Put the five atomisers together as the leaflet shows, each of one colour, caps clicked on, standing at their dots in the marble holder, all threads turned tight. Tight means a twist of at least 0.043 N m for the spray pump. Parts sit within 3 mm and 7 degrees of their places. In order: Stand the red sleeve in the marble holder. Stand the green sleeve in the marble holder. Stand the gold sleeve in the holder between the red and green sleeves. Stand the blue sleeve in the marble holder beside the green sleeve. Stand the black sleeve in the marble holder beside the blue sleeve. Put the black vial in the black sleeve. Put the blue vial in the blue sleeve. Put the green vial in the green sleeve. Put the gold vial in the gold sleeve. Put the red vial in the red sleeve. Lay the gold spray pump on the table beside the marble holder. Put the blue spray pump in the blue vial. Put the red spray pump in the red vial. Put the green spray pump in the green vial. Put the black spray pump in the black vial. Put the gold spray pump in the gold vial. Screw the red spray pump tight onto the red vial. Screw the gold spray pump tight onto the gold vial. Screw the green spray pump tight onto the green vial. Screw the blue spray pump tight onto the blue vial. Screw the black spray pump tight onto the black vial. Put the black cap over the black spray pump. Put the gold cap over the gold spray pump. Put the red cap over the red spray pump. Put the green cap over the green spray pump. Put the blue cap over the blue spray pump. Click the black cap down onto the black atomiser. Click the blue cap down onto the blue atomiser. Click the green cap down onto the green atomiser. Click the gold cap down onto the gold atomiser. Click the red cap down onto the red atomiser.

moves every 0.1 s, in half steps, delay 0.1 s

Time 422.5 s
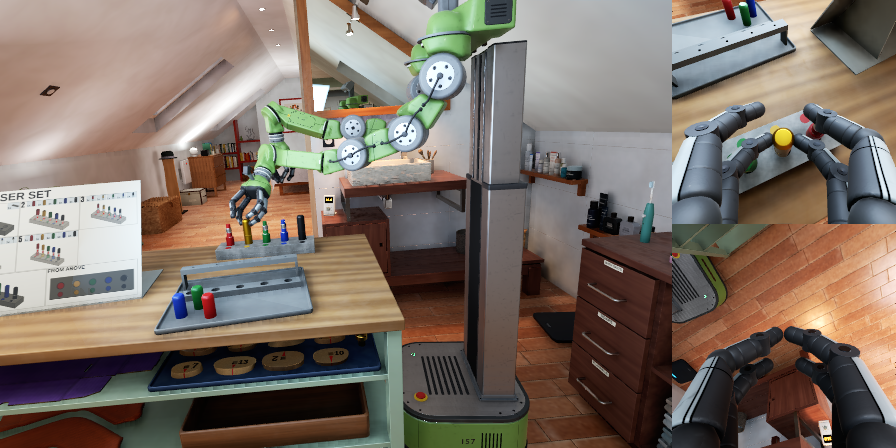C514 R443545629502599510409497542000t518492646i518508647m482520647r482480647e517500618 L425560529472566430407500537037t518526647i518473647m482482648r482517648e515518542

hold
Lm500507498r500493498
Lm500502499r500498499
Lt500501500i500499500m500499500r500501500
Lt500502500i500498500m500499500r500501500
Lt500503500i500497500m500498500r500502500
Lt500503500i500497500m500498500r500503500
Lt500504500i500495500m500494499r500506499
Lt500502500i500498500m500491499r500509499
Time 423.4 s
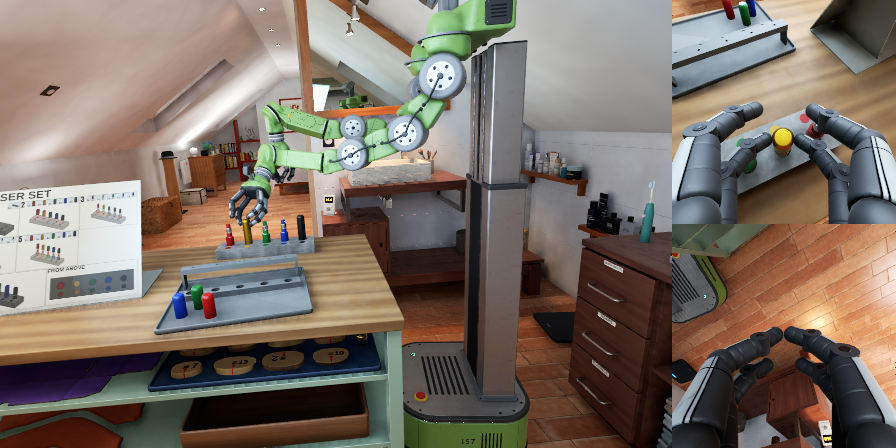C514 R443545629502599510409497542000t518492646i518508647m482520647r482480647e517500618 L425560529472566430407500537042t518529647i518471647m482479648r482519648e515518542

Lt500499500i500501500r500508499
Lt500497499i500503499m500496499
L504494498t500497500i500503500
L504476498
